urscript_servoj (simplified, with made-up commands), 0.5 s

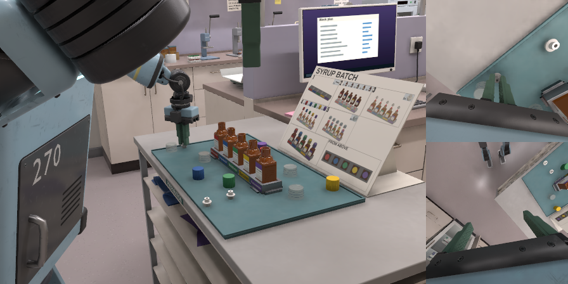R joints 126 18 -73 84 -69 115 -106, 425 -75 401, 0 0 -100, 0 100 0, 110. L joints 78 113 -93 97 -83 62 48, 189 680 33, 1 0 -100, 91 -42 1, 11. Torso joints 494. Base. Camera 425 -631 457, -10 95 -31, 100 9 -5
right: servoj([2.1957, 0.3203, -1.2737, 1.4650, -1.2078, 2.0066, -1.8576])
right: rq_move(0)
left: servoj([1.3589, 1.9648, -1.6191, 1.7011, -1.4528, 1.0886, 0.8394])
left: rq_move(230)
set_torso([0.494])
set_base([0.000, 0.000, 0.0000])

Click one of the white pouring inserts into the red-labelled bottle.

right: servoj([2.1902, 0.3215, -1.2758, 1.4658, -1.2091, 2.0043, -1.8593])
left: servoj([1.3883, 2.0089, -1.5233, 1.7326, -1.4490, 1.2159, 0.8422])
left: rq_move(255)
set_torso([0.495])
set_base([0.000, 0.000, -0.0002])
